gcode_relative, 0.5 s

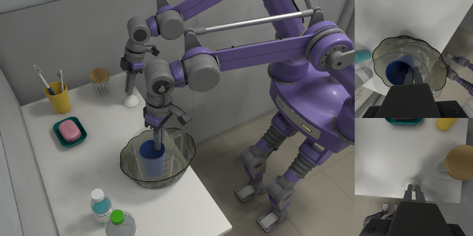R 579 -323 58, 26 0 -96, 0 -100 0, 9. L 610 -13 107, 7 4 -100, -86 -51 -8, 3. Camera 831 492 827, -33 -59 -74, -87 49 0

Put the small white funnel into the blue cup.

T1 G91 G1 X0.0 Y0.0 Z0.0 A0.0 B0.0 C0.0 S0.0
T2 G91 G1 X0.0 Y-0.2 Z-13.8 A0.0 B0.0 C0.0 S0.3
